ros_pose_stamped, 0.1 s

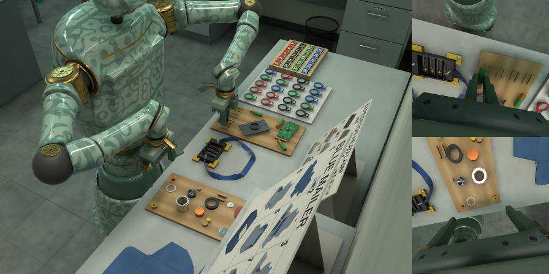R 349 -214 130, -1 0 -100, 1 -100 0, 110. L 377 155 59, 0 1 -100, 0 100 1, 13. Base. Camera 898 -881 1049, -37 63 -68, 87 49 -2
right_pose: {position: {x: 0.3492, y: -0.2138, z: 0.1299}, orientation: {x: 1.000, y: 0.003, z: -0.003, w: 0.001}}
right_gripper: {position: 0.1100}
left_pose: {position: {x: 0.3770, y: 0.1550, z: 0.0587}, orientation: {x: -0.001, y: -1.000, z: -0.003, w: 0.000}}
left_gripper: {position: 0.0127}
base: {forward: 0.0000, left: 0.0000, turn_left: 0.000}

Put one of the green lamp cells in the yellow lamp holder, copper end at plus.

right_pose: {position: {x: 0.3494, y: -0.2140, z: 0.1297}, orientation: {x: 1.000, y: 0.003, z: -0.003, w: 0.001}}
left_pose: {position: {x: 0.3822, y: 0.0990, z: 0.0647}, orientation: {x: -0.002, y: -1.000, z: -0.001, w: 0.000}}
left_gripper: {position: 0.0063}
base: {forward: 0.0001, left: 0.0002, turn_left: 0.000}
